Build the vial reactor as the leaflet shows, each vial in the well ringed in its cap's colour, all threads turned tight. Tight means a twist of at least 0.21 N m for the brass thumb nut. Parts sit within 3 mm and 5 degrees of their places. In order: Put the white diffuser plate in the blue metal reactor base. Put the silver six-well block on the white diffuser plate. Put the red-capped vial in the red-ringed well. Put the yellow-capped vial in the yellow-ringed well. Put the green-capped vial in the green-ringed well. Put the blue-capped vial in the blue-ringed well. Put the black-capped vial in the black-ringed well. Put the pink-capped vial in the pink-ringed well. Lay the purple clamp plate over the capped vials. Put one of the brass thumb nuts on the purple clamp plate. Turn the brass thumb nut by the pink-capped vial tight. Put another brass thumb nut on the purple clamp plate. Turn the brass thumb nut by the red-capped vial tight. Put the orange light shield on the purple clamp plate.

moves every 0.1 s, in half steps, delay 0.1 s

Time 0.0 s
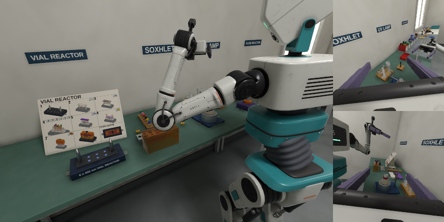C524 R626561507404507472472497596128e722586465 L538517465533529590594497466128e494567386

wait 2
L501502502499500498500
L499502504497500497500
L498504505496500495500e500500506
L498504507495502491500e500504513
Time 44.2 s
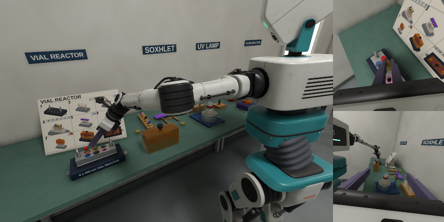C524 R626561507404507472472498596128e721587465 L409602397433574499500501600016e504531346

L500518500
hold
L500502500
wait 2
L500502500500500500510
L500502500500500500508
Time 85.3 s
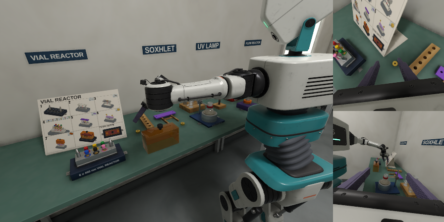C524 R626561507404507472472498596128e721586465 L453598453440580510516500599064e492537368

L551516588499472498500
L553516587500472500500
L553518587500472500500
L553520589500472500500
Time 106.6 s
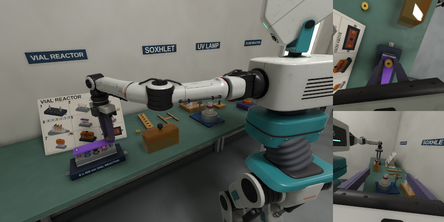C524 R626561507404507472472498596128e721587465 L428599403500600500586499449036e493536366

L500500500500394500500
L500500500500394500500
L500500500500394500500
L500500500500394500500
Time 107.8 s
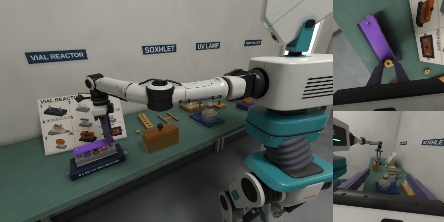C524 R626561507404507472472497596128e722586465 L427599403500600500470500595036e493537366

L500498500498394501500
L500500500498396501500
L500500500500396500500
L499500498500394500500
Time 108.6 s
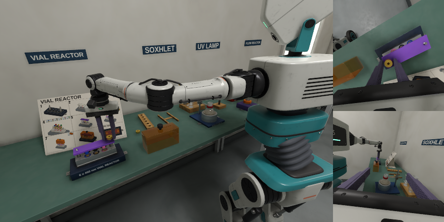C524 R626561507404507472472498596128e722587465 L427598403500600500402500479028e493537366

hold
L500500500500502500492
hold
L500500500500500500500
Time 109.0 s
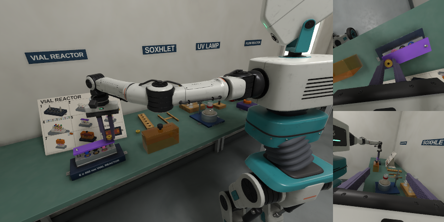C524 R626561507404507472472497596128e722587465 L428599403500600500403500476027e493537366

hold
hold
L500500500500546500500
L500500500500590500500
L500500500500604500500
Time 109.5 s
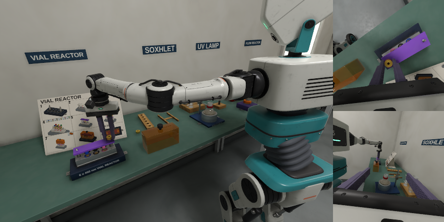C524 R626561507404507472472498596128e722587465 L428599403500600500400500499027e493537366

L500500500500606500500
L500500500500606500500
Re499500498 L500500500500606500500e499506503
L500500500500606500500
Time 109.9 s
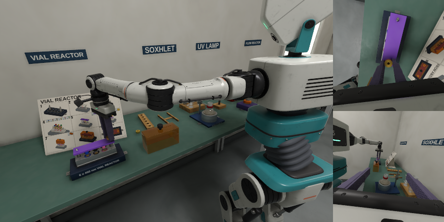C524 R626561507404507472472498596128e722587465 L428599403500600500430500571027e493536366

L501500502500606500500
L500500500500606500500
L500500500500606500500
L500500500500606500500
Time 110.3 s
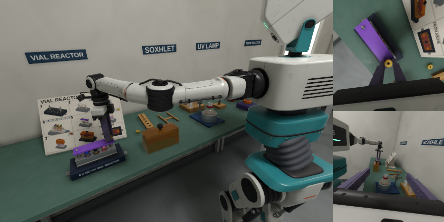C524 R626561507404507472472498596128e722587465 L428599403500600500503500600027e493537366

Re499500498 L501500502500608500500e499506504
L501500502500608500500
L501500502500606500500
L501500502499606498500
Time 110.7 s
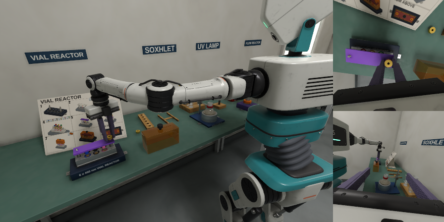C524 R626561507404507472472497596128e721587465 L428599403500600500575500566027e493537366

L501500502499606498500
L501500502502606499500
L501500502502606499500e499504498
L501500502500606500500
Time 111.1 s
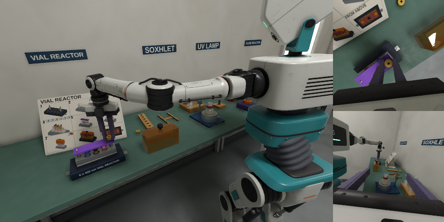C524 R626561507404507472472498596128e721587465 L428599403500600500600500491027e493536366

L501500502500608500500
L501500502502608499500
L501500502499606498500
Re498500501 L501500502500606500500e499506503
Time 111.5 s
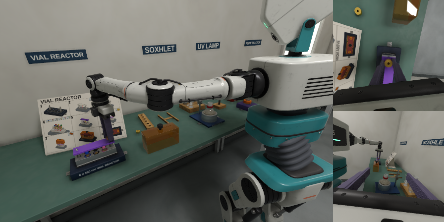C524 R626561507404507472472497596128e721587465 L427599403500600500562500422027e493536366

L501500502502606499500
L501500502500606500500
L501500502500600500510
L501500502499562498509
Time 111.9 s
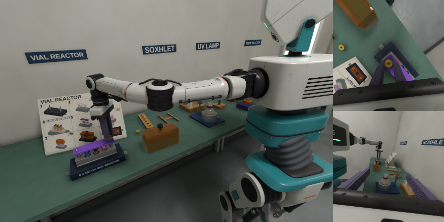C524 R626561507404507472472497596128e721587465 L427599403500600500487500401027e493537366

hold
L500500500500502500500
L499500498500492500500
L499500498500454500500
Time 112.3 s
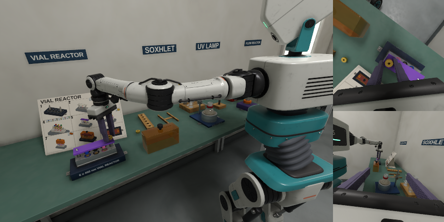C524 R626561507404507472472498596128e721587465 L428599403500600499470500405036e493536367

L500500500500414500500
L500500500500396500500e499504498
L499500498500392500500
L500500500500392500500
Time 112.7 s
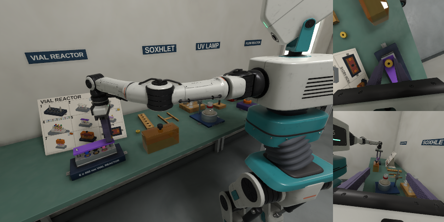C524 R626561507404507472472498596128e721587465 L427599403501600500532500405036e493536367

L500500500500394500500
L500500500500394500500e499504498
L500500500500392500500
L501500502500392500500
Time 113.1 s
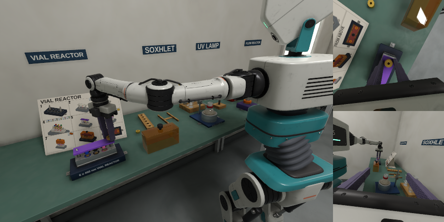C524 R626561507404507472472498596128e721587465 L427599403501600500591499459036e493537366

L500500500498394501500
L500500500500394500500e499502498
L500500500500392500500
L500500500500392500500
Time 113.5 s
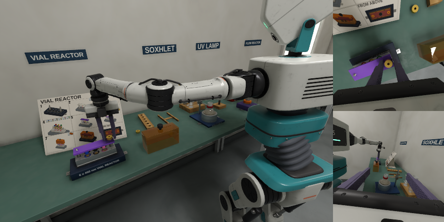C524 R626561507404507472472498596128e721587465 L428599403501600500592499539036e493537366

L500500500500394500500
L500500500500394500500e499504498
L499500498498392501500
L500500500498392501500
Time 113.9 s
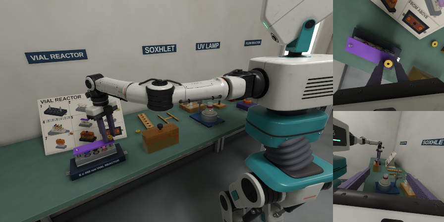C524 R626561507404507472472498596128e721587465 L427599403500600500535499594036e493537366

L500500500500392500500
L500500500500392500500e499504498
L500500500500394500500
L501500502500394500500
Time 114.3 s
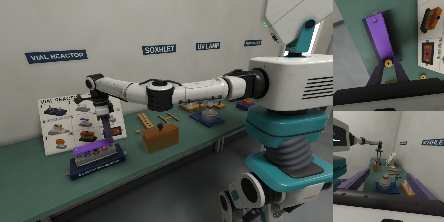C524 R626561507404507472472497596128e721587465 L428599403500600500455500589036e493537366

L500500500500392500500
L500500500500392500500
Re499500498 L499500498500394500500e499506503
L500500500500394500500
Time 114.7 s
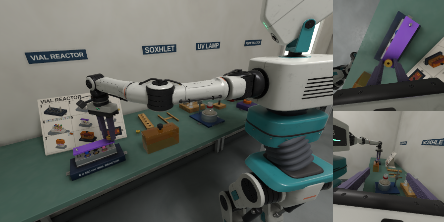C524 R626561507404507472472498596128e721587465 L427599403500600500404500528036e493536366

L501500502500392500500
L500500500497392499500
L500500500499400498492
L500500500500436500500
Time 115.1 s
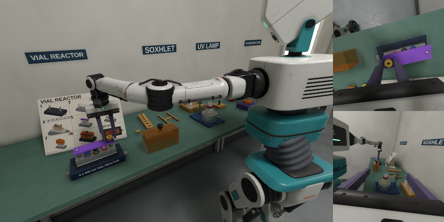C524 R626561507404507472472498596128e721587465 L427599403500600500413500450036e493537366

L499500498500472500500
L500500500
L500500500500500500492
hold
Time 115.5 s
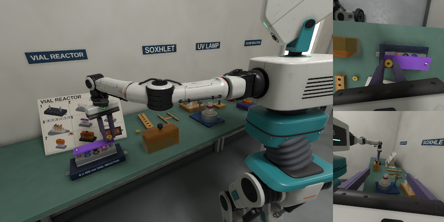C524 R626561507404507472472498596128e721587465 L427599403500600500426500433027e493537367

hold
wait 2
L500500500500546500500e499504498
L500500500500590500500
L500500500500606500500
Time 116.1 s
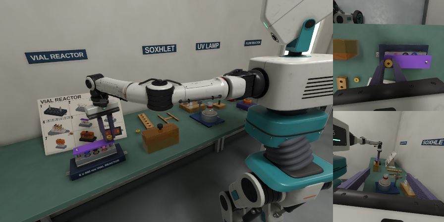C524 R626561507404507472472498596128e721587465 L427599403500600500417500444027e493537366

L500500500500608500500
L500500500500608500500e501504496
L500500500502608499500
L500500500502608499500
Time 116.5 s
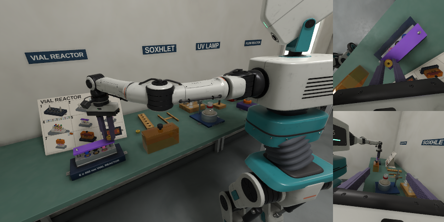C524 R626561507404507472472498596128e721587465 L428599403500600499402500522027e493537366

L500500500500608500500
L500500500500608500500
L500500500502608499500e499504498
L498500501500608500500
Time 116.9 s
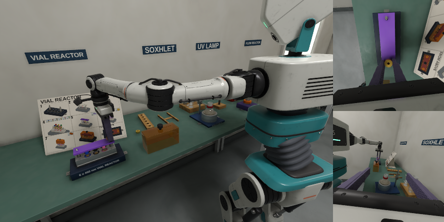C524 R626561507404507472472498596128e721587465 L428599403500600500450500587027e493536366

L498500501500608500500
L498500501502608499500
L498500501502608499500e499504498
L499500503500608500500
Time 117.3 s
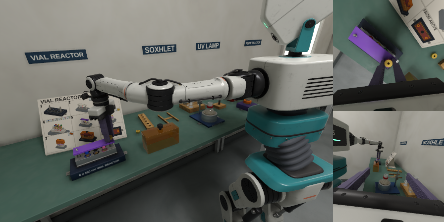C524 R626561507404507472472498596128e721587465 L428599403500600500529500596027e493536366

L499500503502608499500
L499500503502608499500
L501500502502608499500
L501500502502608499500e499502498
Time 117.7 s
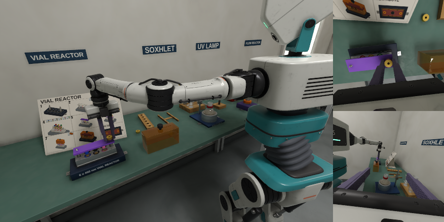C524 R626561507404507472472497596128e721587465 L428599403500600500590500543027e493536366

L501500502502608499500
L501500502502608499500
L501500502500608500500
L501500502500608500500e496506501
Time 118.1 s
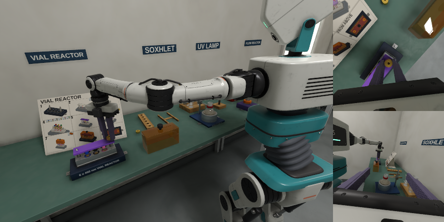C524 R626561507404507472472498596128e721587465 L427599403500600500593500463027e493536366

L501500502500608500500
L501500502500608500500
L501500502499608498500
L501500502499608498500
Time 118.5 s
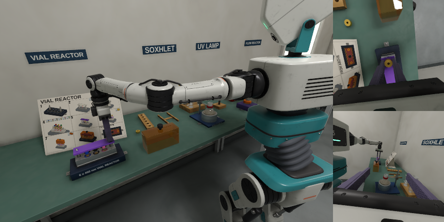C524 R626561507404507472472498596128e721587465 L427599403500600500537500407027e493537366

L501500502500600500510
L501500502500562500509
L501500502500522500500
hold
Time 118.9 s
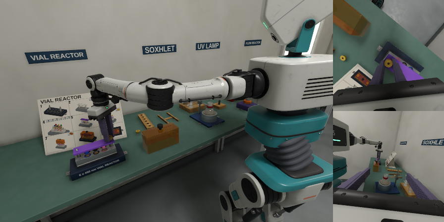C524 R626561507404507472472497596128e721587465 L427599403500600500471500404027e493536366

L501500497499492498500
L501500496499454498500e498506501
L499500498500414500500
L498500501500396500500
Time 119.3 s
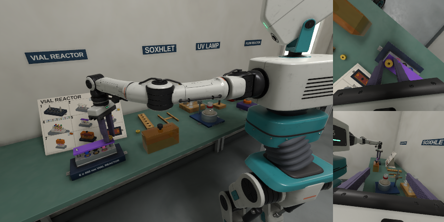C524 R626561507404507472472498596128e721587465 L428599403501600500483500401036e493536366

L500500500500392500500
L500500500500392500500e497504499
L500500500498392501500
L501500502500392500500
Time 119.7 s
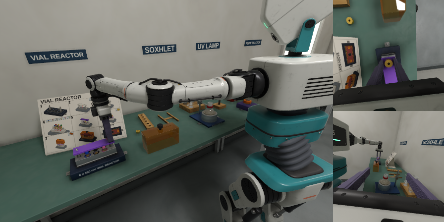C524 R626561507404507472472498596128e721587465 L428599403501600500560500420036e493537366

L500502500500394500500
L499500498500394500500
L500500500500392500500e499504498
L500500500500392500500
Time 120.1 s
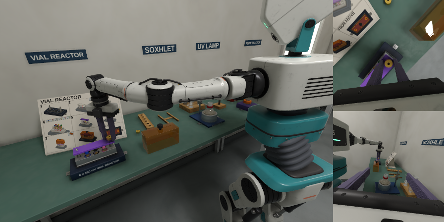C524 R626561507404507472472498596128e721587465 L427599403501600500599499488036e493536366

L500500500500394500500
L500500500500394500500
L500500500498392501500e499504498
L500500500498392501500
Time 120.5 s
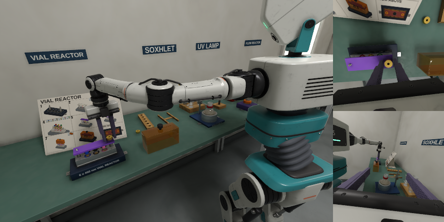C524 R626561507404507472472498596128e721587465 L428599403501600501576499565036e493536366

L501500502500392500500
L500500500500392500500
L500500500500394500500
L500500500500394500500e499504498
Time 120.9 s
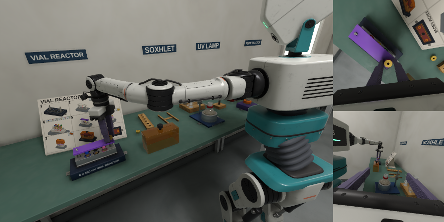C524 R626561507404507472472497596128e721587465 L428599403500600500504500600036e493537366

L499500498500392500500
L500500500500392500500
L500500500498392501500
L500500500498394501500e498504501
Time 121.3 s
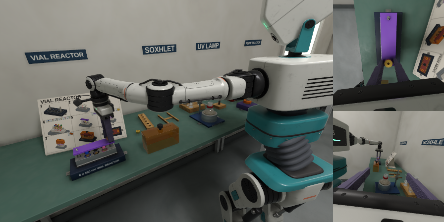C524 R626561507404507472472498596128e721587465 L428599403500600500430500571036e493537366

Re504494499 L500500500500394500500
L500500500500392500500
L500500500500392500500e498502501
L501500502500394500500
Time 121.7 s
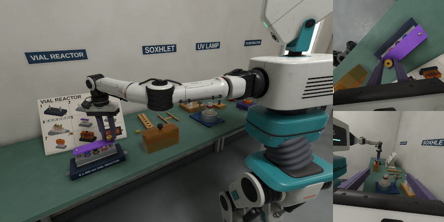C524 R626560507404507472472497596128e722586465 L427599403500600500400500498036e493536366

L500500500500400500492
L500500500500434500500
L500500500500472500500
L500500500
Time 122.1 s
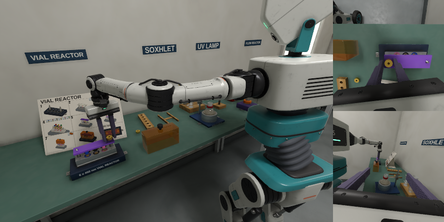C524 R626561507404507472472498596128e722587465 L427599403500600500424500435036e493537366

hold
L500500500500500500492
hold
L500500500500500500492
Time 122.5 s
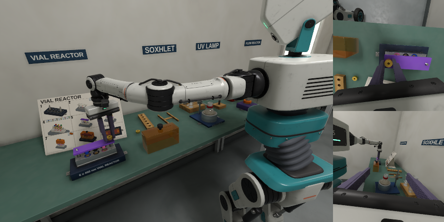C524 R626561507404507472472497596128e722587465 L427599403500600500426500432027e493537366

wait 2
L500500500500546500500
Re500498500 L500500500500592500500e500506500
L500500500500606500500
L500500500500608500500
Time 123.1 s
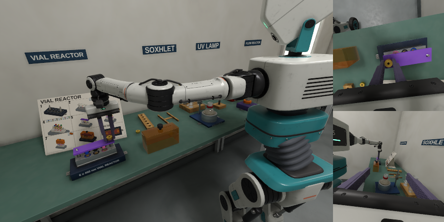C524 R626561507404507472472497596128e722587465 L427599403500600500408500461027e493537366

L500500500499608498500
L500500500499608498500
L500500500500608500500
L500500500502608499500e499504498
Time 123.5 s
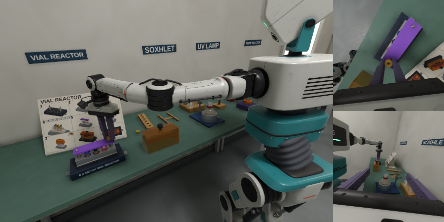C524 R626561507404507472472498596128e722586465 L428599403500600500409500541027e493537366

L500500500502608499500
L498500501500608500500
L498500501500608500500
L498500501500608500500e498502501
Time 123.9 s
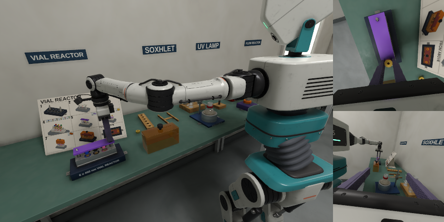C524 R626561507404507472472498596128e722587465 L428599403500600500468500595027e493537366

L498500501500608500500
L498500501500608500500
L499500503500608500500
L499500503502608499500e496504501
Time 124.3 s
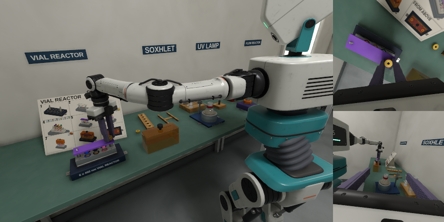C524 R626561507404507472472497596128e722586465 L428599403500600500548500588027e493536366

L499500503502608499500
L499500503502608499500
L499500503502608499500
L499500503502608499500
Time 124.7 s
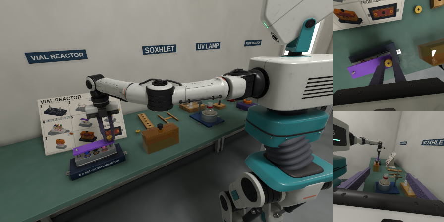C524 R626561507404507472472497596128e722586465 L428599403500600500597500525027e493537366

L501500502502608499500e496506501
L501500502500608500500
L501500502500608500500
L501500502500608500500
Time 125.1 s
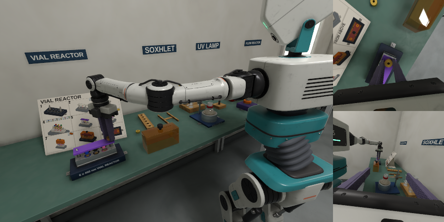C524 R626561507404507472472498596128e722587465 L427599403500600500584500446027e493537366

L501500502499610498500
L501500502499610498500
Re499500498 L501500502500608500500e500506500
L501500502500600500510
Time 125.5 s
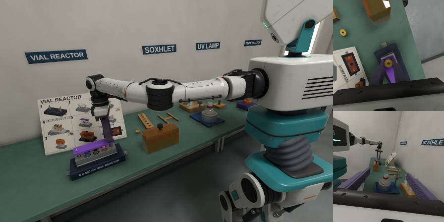C524 R626561507404507472472497596128e722587465 L427599403500600500517500401027e493536366

L501500502500562500509
L501500502500522500500
hold
L501500497500492500500
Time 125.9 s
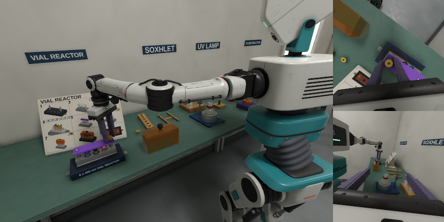C524 R626561507404507472472498596128e721587465 L427599403500600500469500405037e493537366

L501500497500454500500
L499500498500412500500
L500500500500396500500
L500500500500394500500
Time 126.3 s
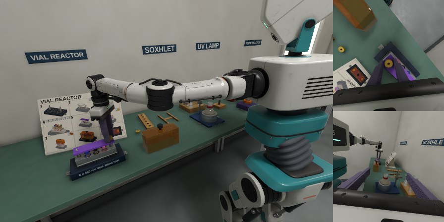C524 R626561507404507472472498596128e721587465 L428599403500600500503500400036e493536366

Re498500501 L500500500500392500500e499506503
L500500500500392500500
L500500500500392500500
L500500500500392500500
